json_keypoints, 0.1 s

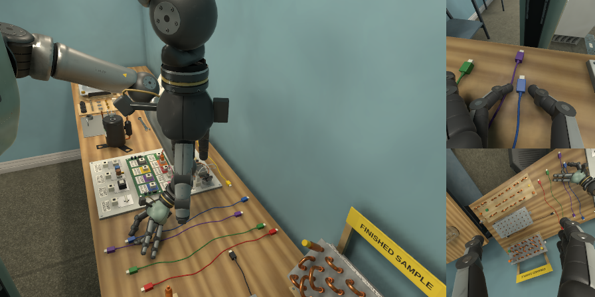R 539 -148 522, 0 0 -100, 0 100 0, 126, tips 0 -75 145, 23 74 147, 0 74 147, -23 74 147. L 332 180 17, -64 -44 -63, -53 85 -6, 25, tips 0 22 145, 23 -103 129, 0 -20 146, -23 -101 130. Base. Camera 574 -517 807, 4 85 -53, 100 -2 5
{"right": {"points": [539.3, -147.6, 642.3, 539.1, -220.7, 522.3, 539.3, -74.6, 522.3], "thumb": [0.0, -75.3, 145.1], "index": [23.0, 73.6, 146.7], "middle": [0.0, 73.6, 146.7], "ring": [-23.0, 73.6, 146.7]}, "left": {"points": [408.7, 232.8, 91.9, 319.9, 198.7, 15.5, 343.5, 160.8, 18.0], "thumb": [0.0, 21.9, 144.8], "index": [23.0, -102.8, 128.9], "middle": [0.0, -20.5, 146.4], "ring": [-23.0, -101.3, 130.5]}, "base": [0.0, 0.0, 0.000]}

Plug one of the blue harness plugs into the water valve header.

{"right": {"points": [539.9, -147.3, 642.3, 539.6, -220.4, 522.4, 539.7, -74.3, 522.3]}, "left": {"points": [408.5, 232.8, 89.0, 322.1, 195.7, 12.1, 342.3, 163.2, 14.6], "thumb": [0.0, 18.0, 144.8], "index": [23.0, -102.9, 128.5], "middle": [0.0, -16.5, 146.4], "ring": [-23.0, -103.1, 129.4]}, "base": [0.0, -0.1, 0.000]}
